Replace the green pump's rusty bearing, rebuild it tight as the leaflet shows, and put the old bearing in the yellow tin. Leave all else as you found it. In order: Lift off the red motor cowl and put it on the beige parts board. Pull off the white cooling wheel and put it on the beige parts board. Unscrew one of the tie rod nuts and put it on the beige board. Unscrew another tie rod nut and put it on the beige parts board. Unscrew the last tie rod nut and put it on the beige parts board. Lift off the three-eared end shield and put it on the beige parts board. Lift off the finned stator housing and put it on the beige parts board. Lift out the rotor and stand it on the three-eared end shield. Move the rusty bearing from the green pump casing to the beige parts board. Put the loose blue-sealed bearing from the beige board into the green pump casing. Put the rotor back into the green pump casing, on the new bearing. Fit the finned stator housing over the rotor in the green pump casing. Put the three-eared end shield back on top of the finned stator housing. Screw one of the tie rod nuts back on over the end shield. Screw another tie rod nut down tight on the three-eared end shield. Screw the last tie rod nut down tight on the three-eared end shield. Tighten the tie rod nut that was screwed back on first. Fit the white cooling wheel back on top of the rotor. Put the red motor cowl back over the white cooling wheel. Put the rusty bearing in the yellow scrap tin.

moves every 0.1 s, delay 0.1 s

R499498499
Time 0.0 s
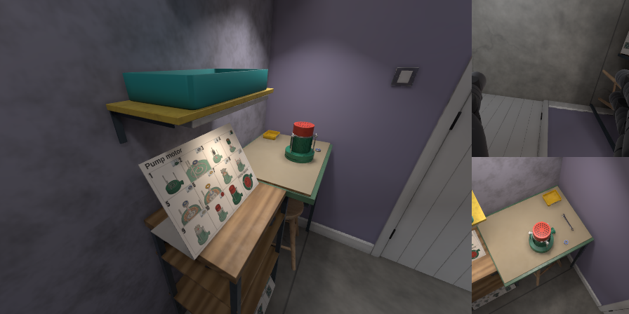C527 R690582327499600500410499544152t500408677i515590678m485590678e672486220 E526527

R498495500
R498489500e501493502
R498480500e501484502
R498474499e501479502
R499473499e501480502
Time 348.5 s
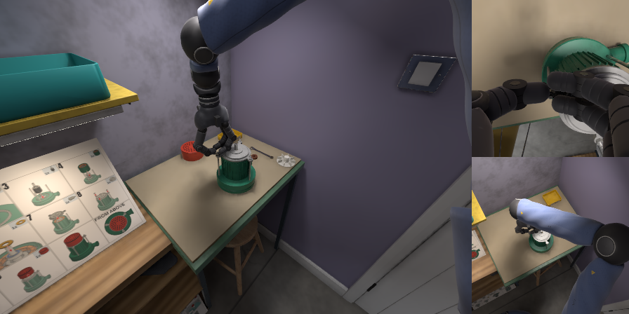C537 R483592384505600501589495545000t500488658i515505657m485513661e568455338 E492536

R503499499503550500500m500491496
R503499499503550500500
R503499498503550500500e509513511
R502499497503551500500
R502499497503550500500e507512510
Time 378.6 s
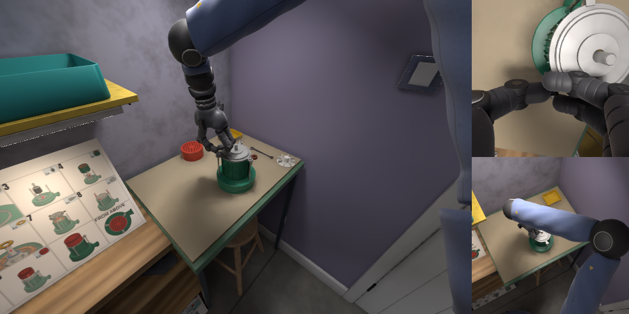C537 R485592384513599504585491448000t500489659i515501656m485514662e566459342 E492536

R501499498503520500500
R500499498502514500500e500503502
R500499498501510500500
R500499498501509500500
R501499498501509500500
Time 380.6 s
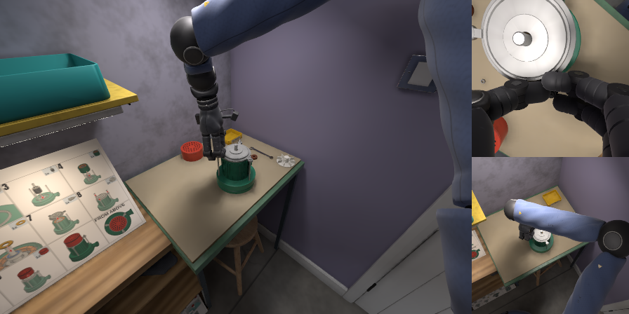C537 R486592382513599504482506402000t500489659i515500656m485514663e572465347 E492536

R498499499500498499500t500513492i500496497m500483490
R498498499t500504497i500498499m500494497
Rt500499500i500501500m500501500
R498497499501501500500t500498500i500502500m500502500
R499494499t500496500i500504500m500504500
R499490500500499500500t500492500i500513501m500508499
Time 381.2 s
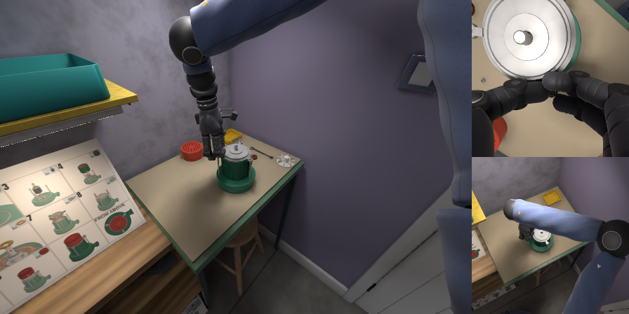C537 R486591382513599504483506402000t500488659i515501657m485514663e571465347 E492536

R498485509499493501500t500494499i500514502m500503498
R496482520498485501500i500511503
R495493535497481501500i500506502
R492507547497480502500m500498499e485510511
R492517552498481502500i500502501e482515515
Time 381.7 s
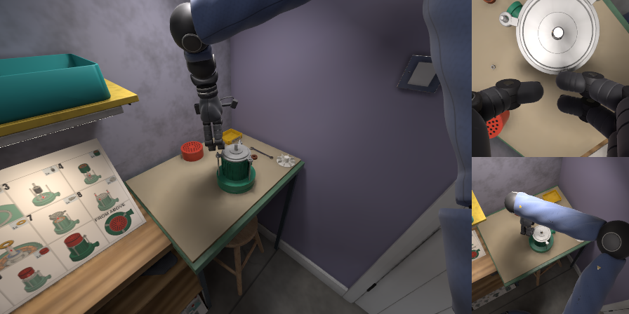C536 R484586391511599503501503400014t500481659i515516659m485519661e570464346 E492536

R492520551499481502500e481518516
R493523548499480502500e486528522
R494527544499479503500e491536527
R495537537499479503500t500501500e497543529
R496544527500479503500e501545528
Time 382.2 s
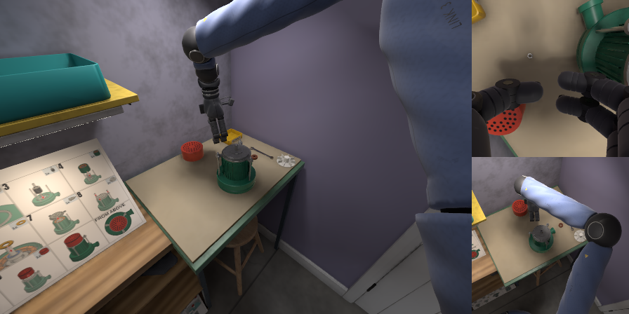C537 R481598418506600501537498407014t500480658i515517660m485518660e561475356 E492536

R498548514500481503500
R500545504500484503500
R499535499501488502500e507528514
R499523498501492501500e509527513
R499511498501496501500e506519509
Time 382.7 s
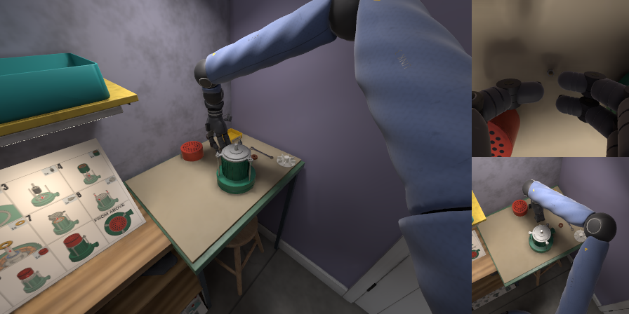C537 R480620425501600500565499424013t500481658i515517660m485518660e562493366 E492536

hold
R500499498
R499499498500500500500
R499499499500501500500
R499501500500509500500
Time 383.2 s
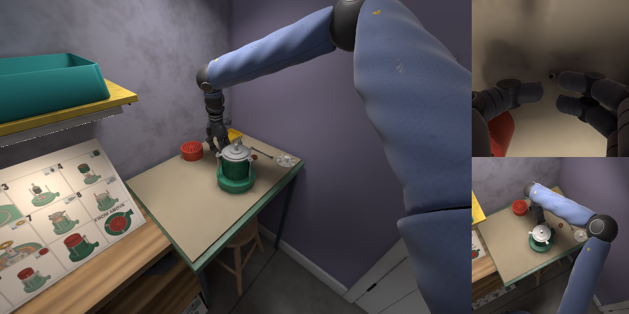C537 R480624425500600501567500426013t500481658i515517660m485518660e565497368 E492536

R499503500500519500500
R498506500500529500500
R498507501500534500500
R498507500500527500500
R499506500501516500500
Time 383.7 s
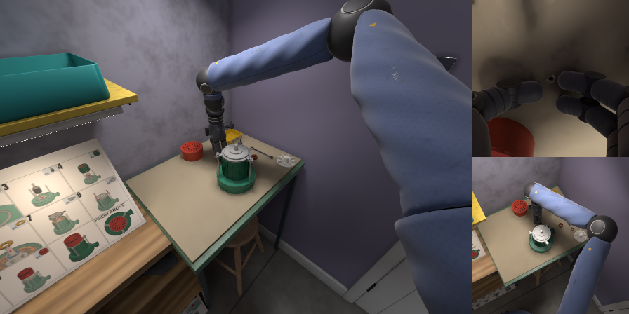C537 R479626426500600500534500406013t500481658i515517660m485518660e566503370 E492536

R499504499501507500500
R500503499
hold
R499502499
hold
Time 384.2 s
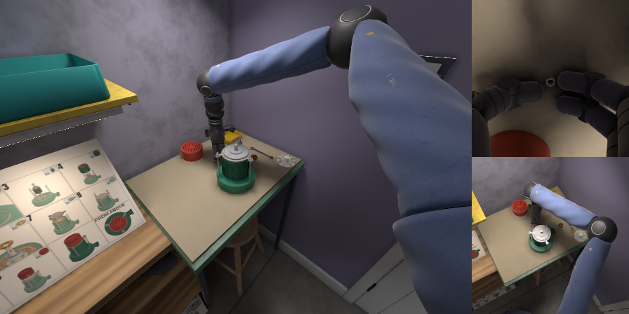C537 R479628426500600501519500402013t500481658i515517660m485517660e567507372 E492536

hold
R500502499500498500500t500504501i500496501m500496501
R500501499500497500500t500504500e496499500
R500502499500499499500t500504500i500495500m500495500e495500500
R499502499500501499500t500504500i500495500m500495500
R499502500500500500500i500495500m500495500
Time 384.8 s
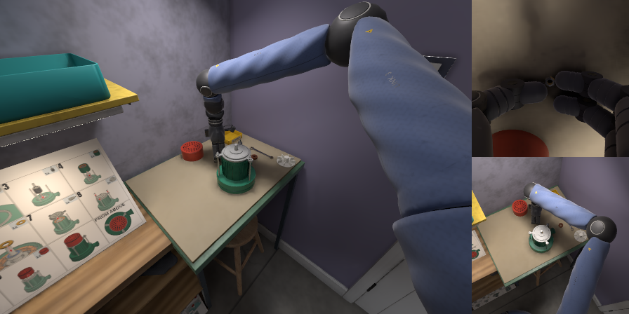C537 R479628426501600500520500402006t500485658i515514660m485514660e566505372 E492536

R499502500500498500500t500503500i500495500m500495500
R500502499500499500500t500498500i500499500m500495500
R499502499500501500500t500500499m500501500
R499501499t500502499i500498499m500500499
R499499499t500503499i500497499
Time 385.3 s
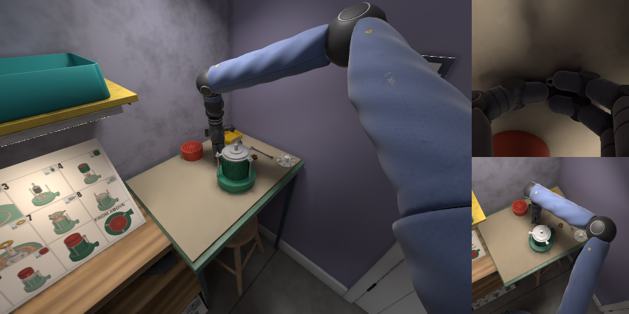C537 R479628426501600500519500402002t500486658i515512660m485509659e566506372 E492536

R499497499
R499492499501501500500t500503499m500499500
R499479498501505500500i500496498
R500466498500510500500t500503498
R501455497500514500500m500499500
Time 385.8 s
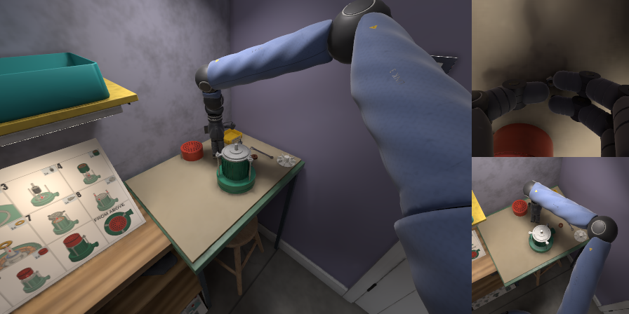C537 R479623426500600501514501401001t500487659i515512660m485509659e567504370 E492536

R503450496500517500500e505479491
R510450489500519500500e508469485
R516454482500519500500e515465481
R523460476500519500500e525474482
R528465473499519500500e530476481
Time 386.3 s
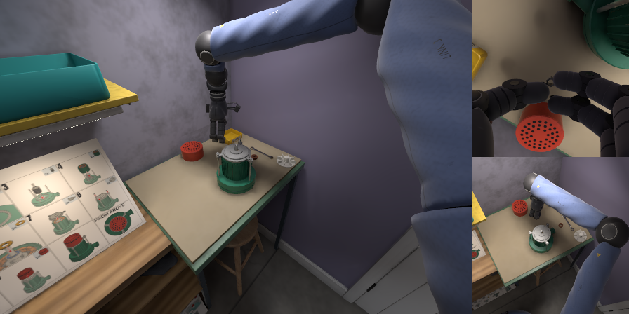C537 R485598420500600501481501402001t500487658i515512660m485508659e573489363 E492536

R531470470499519500500e531474478
R531473469499518499500e532479479
R525483474499515499500
R516494483499512500500
R507502492499507500500
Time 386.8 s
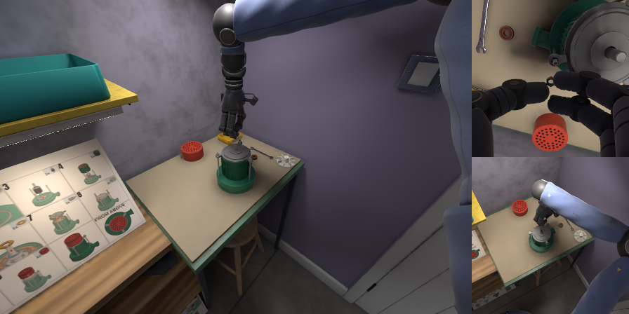C537 R500586407500600502451501413001t500487658i515512660m485508659e591478352 E492536

R502504497
R499503498499500499500
R499501498
hold
hold
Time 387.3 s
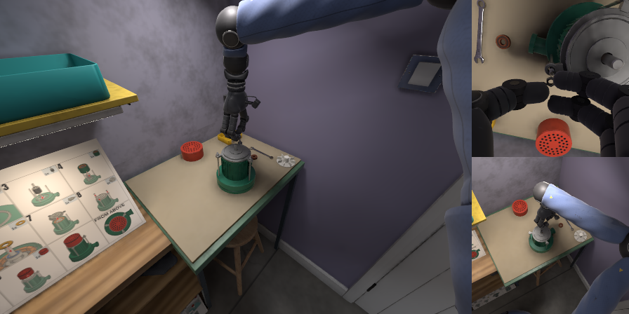C537 R501587405500600500448500415001t500487658i515512660m485508659e593479352 E492536

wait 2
R501501497
R502503496
R502502496
R501501497
R500501498
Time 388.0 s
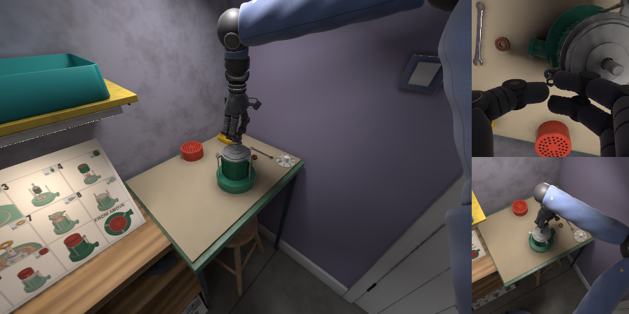C537 R502589404500600500448500415001t500487658i515512660m485508659e594479352 E492536

R499501499
hold
hold
hold
R499500499
R500501499
